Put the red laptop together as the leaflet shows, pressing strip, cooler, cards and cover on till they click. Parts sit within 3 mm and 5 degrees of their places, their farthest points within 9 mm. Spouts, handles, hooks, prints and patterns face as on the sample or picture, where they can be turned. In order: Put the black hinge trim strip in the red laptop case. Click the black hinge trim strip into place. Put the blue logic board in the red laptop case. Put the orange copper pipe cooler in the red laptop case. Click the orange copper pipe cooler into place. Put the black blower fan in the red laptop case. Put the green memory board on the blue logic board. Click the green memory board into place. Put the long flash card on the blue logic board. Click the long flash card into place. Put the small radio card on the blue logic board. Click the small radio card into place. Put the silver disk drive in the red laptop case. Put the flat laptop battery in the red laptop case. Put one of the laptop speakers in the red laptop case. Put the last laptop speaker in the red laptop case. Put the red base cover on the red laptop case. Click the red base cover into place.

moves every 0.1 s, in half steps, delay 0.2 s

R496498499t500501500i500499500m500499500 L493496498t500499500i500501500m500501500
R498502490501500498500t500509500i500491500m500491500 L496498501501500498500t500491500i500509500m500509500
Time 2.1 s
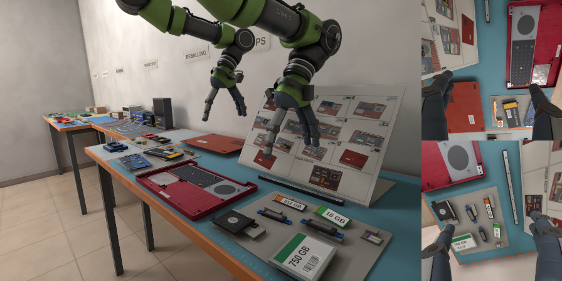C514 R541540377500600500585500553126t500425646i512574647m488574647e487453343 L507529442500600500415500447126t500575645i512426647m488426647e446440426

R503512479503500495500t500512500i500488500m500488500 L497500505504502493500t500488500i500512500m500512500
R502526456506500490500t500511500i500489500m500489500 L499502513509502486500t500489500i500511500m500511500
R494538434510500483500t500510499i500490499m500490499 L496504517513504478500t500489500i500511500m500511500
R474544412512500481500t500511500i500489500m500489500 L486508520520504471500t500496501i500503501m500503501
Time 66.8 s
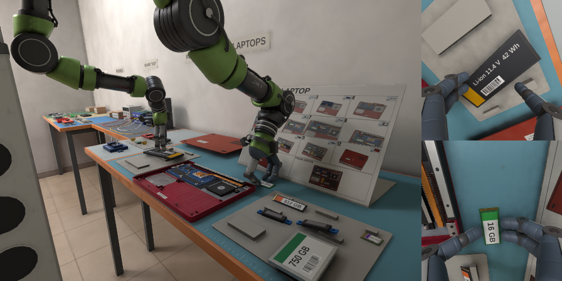C514 R532576405502600501575498566027t500477628i512521630m488521630e488475367 L445563481500600498495502600079t500549646i512453647m488452647e377479420

hold
Rt500504501i500495500m500495500
hold
Rt500504501i500495500m500495500
Rt500505500i500495500m500495500
Rt500505500
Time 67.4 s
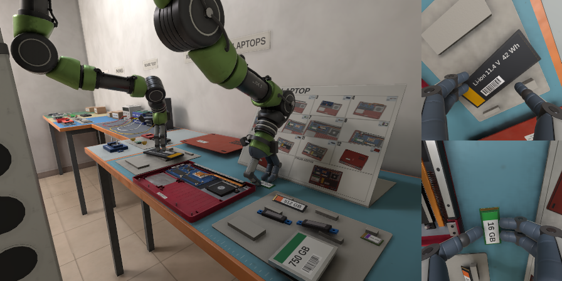C514 R531576405502600501575498566021t500479629i512518631m488518631e489475367 L445563481500600498495502600079t500549646i512453647m488452647e377479420

Rt500502500i500499500
Rt500502499i500499499m500498499
Rt500504498i500497498m500497498
hold
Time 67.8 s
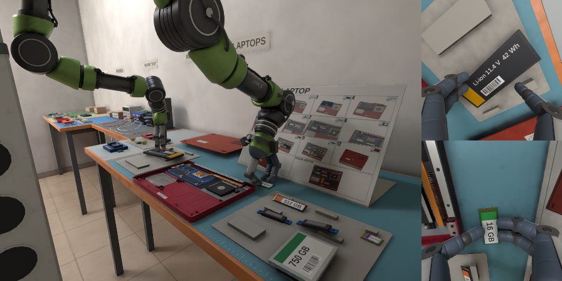C514 R532576405502600501575498566017t500481630i512515631m488515631e489475367 L445563481500600498495502600079t500549646i512453647m488452647e377479420

hold
R498494499 L500498498500506500500
R498482499 L500500498500512500500
R496470499 L498500499500522500500
R490464502 L498500499500528500500
R465464510 L498500499500536500500
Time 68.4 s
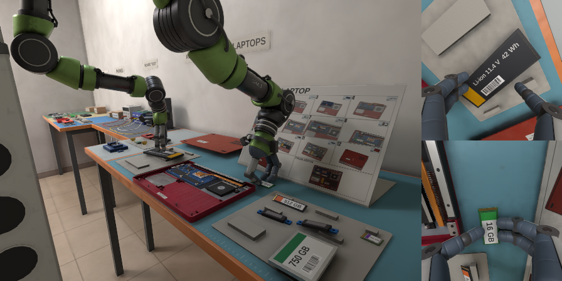C514 R532574405502600501575498566017t500481629i512515631m488515631e487476366 L445563481500600498500502600079t500549646i512453647m488452647e377479419

R440468523 L498500499500542500500
R410476534 L498500499500546500500
R388484546 L498500500500548498500
R374492549 L500500500500548498500
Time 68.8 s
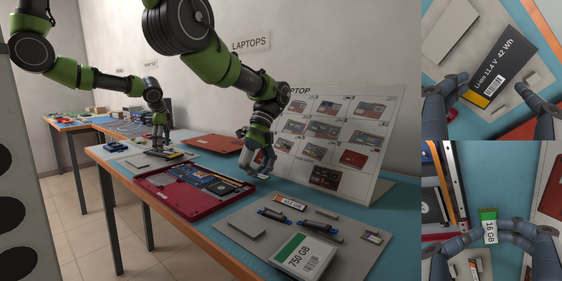C514 R527569407502600501575498566017t500481629i512515631m488515631e483477363 L445563481499600498518502598079t500549646i512453647m488452647e375478418

R368496550 L498502500500546500500
R366498551 L500506498502542500500
R366500551 L500508498502536500500
R367502553 L500510498500528500500
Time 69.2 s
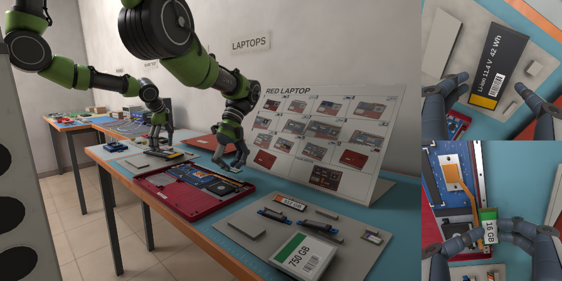C514 R507567415503600501575497566017t500481629i512515631m488515631e474479360 L445563481499600497544503590079t500549646i512453647m488452647e375478415

R368504550 L500508500500520500500
R382510547500502502500 L500506500500512498500
R396514540
R421516530
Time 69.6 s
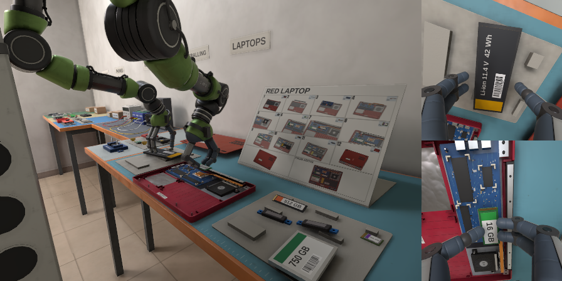C514 R485567424503600501575497566017t500481629i512515631m488515631e470479360 L445565481498600498560503580079t500549646i512453647m488452647e375478414

R444514522
R470510511
hold
R496502499
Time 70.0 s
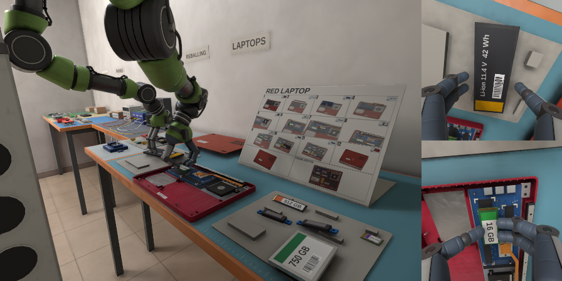C514 R470570430503600501575497566017t500481629i512515631m488515631e468479364 L445565481499600498562502578079t500549646i512453647m488452647e375478414

hold
hold
R500504498
R500508498500500502500
R500510498
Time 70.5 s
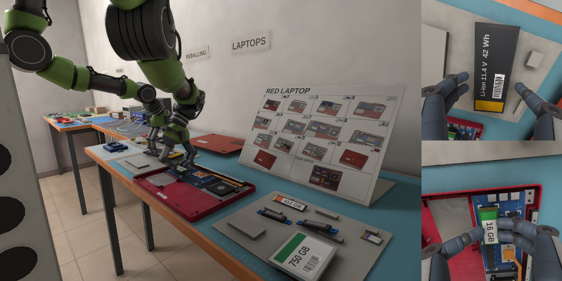C514 R468571431502600501576498566017t500481629i512515631m488515631e468479365 L445565481499600498562502578079t500549646i512453647m488452647e375478414

R500508500
R500508500
R500506500
R500504498
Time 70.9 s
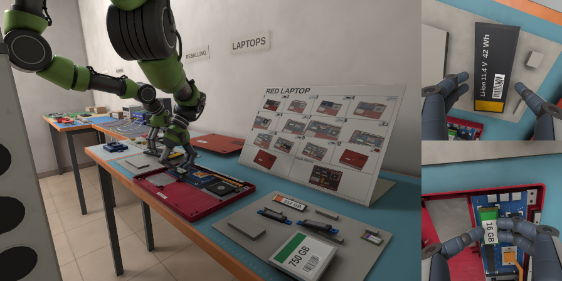C514 R468572431501600501576498566017t500481629i512515631m488515631e468478365 L445565481499600498562502578079t500549646i512453647m488452647e375478414

hold
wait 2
Rt500501500i500499500m500499500
Rt500499500i500501500m500501500
Rt500498500i500502500m500502500
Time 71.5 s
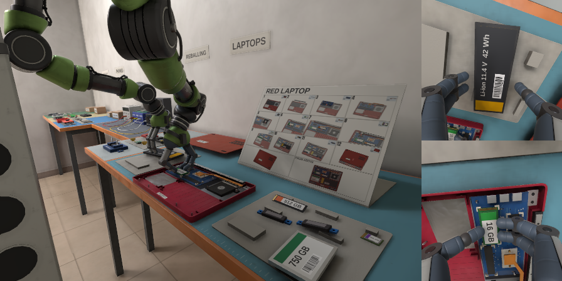C514 R468573431501600501576498566017t500481629i512515631m488515631e468478366 L445565481499600498562502578079t500549646i512453647m488452647e375478414

Rt500496500i500504500m500504500
Ri500504500m500504500
Rt500499500i500504500m500504500
hold
